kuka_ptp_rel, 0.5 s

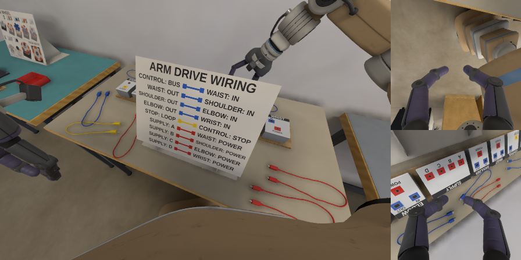R joints 97 38 -72 75 -84 6 92, 527 -235 1008, 27 39 -88, 73 51 45, 29, tips 0 -23 146, 0 22 146. L joints 144 41 -101 133 -83 58 -108, 213 261 1084, -22 3 -98, -30 -95 4, 28, tips 0 23 146, 0 -22 147. Torso joints 467. Base. Head -8 54. Camera 95 -12 1326, 58 -8 -81, -14 -99 0

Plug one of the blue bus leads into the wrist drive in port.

L: GRIP(28.9)
SET_base({forward -27.0, left -98.3, turn_left 8.24})
